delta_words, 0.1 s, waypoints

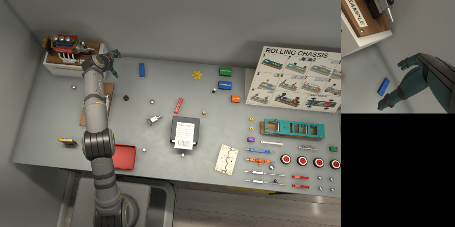R -234 1005 551, 29 96 -2, -1 3 100, 81, tips 13 -9 104, 18 87 105, 4 88 105. Base. Camera 1153, 0 95 31, 100 0 0

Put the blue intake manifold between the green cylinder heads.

R right 60 down 4 away 36 ccw 1 tipleft 3 close 1t500500500i500500500m500501500 B500500500
